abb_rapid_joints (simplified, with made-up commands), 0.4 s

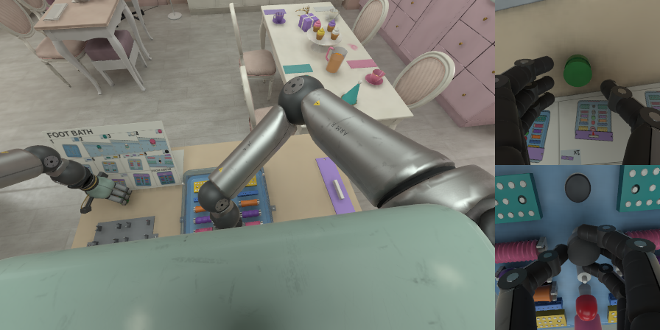R joints 78 -8 -123 115 -64 -24 120, 226 46 78, -1 3 -100, 0 100 3, 29, tips 0 -17 143, 23 9 143, 0 29 149, -23 12 144. L joints 82 70 -124 90 -49 -3 5, 416 502 53, 0 0 -100, 25 97 0, 51, tips 0 35 145, 23 -34 147, 0 -34 147, -23 -34 147. Torso joints 852. Base. Camera 118 -5 779, 46 -6 -88, -12 -99 0
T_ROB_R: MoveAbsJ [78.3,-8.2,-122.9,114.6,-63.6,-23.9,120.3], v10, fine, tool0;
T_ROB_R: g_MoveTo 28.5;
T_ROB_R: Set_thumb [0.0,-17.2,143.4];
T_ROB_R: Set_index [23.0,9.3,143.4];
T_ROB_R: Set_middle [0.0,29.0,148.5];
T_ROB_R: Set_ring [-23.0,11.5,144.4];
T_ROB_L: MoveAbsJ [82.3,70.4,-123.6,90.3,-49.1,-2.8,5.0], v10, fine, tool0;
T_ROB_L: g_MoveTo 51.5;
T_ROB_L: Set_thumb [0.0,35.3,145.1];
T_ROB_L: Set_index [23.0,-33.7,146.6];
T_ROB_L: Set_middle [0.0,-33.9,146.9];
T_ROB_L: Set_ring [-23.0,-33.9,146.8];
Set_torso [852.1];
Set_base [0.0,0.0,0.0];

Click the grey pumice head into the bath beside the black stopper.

T_ROB_R: MoveAbsJ [77.7,-8.2,-123.4,113.9,-63.1,-24.2,119.6], v10, fine, tool0;
T_ROB_R: g_MoveTo 29.8;
T_ROB_R: Set_thumb [0.0,-18.3,142.7];
T_ROB_R: Set_index [23.0,10.1,143.5];
T_ROB_R: Set_middle [0.0,29.9,148.4];
T_ROB_R: Set_ring [-23.0,12.6,144.4];
T_ROB_L: MoveAbsJ [78.2,68.0,-123.8,86.8,-45.1,-2.1,4.6], v80, fine, tool0;
T_ROB_L: g_MoveTo 48.8;
T_ROB_L: Set_thumb [0.0,34.3,145.1];
T_ROB_L: Set_index [23.0,-32.7,146.6];
T_ROB_L: Set_middle [0.0,-32.9,146.9];
T_ROB_L: Set_ring [-23.0,-32.9,146.8];
